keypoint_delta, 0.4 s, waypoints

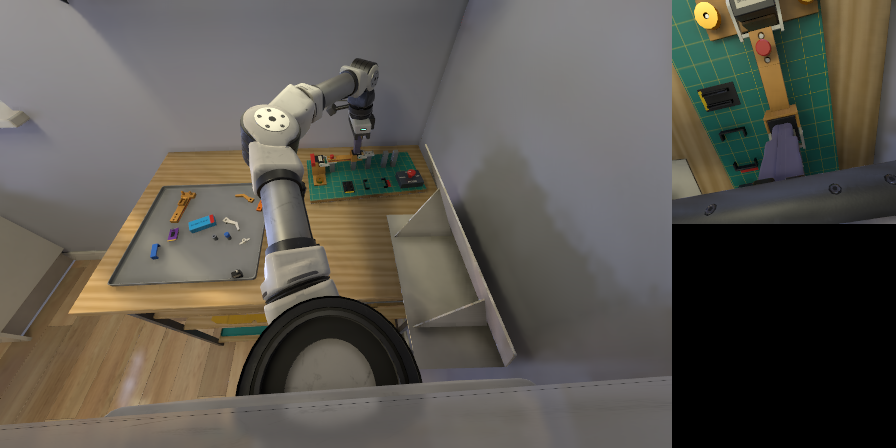R 71 467 650, 0 100 1, -14 -1 99, 0. Base. Head -3 54. Camera 574, 0 81 59, 100 0 0

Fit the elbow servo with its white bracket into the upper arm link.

R500509501501500494499500503 B500500500
